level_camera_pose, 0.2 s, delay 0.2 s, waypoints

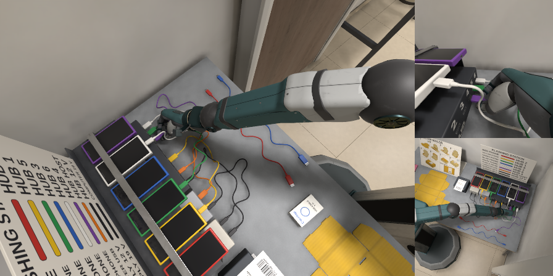R -189 680 235, -54 73 -41, -51 10 85, 2, tips 12 36 124, 15 61 126, 7 45 62. Base. Camera 719, -5 95 31, 100 5 0
R453670309446573459449510585002t500500500i500500500m500500500 B500500500

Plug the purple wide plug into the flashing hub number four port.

R451670307446573458448510585000t505519493i504481493m500500501 B499500500
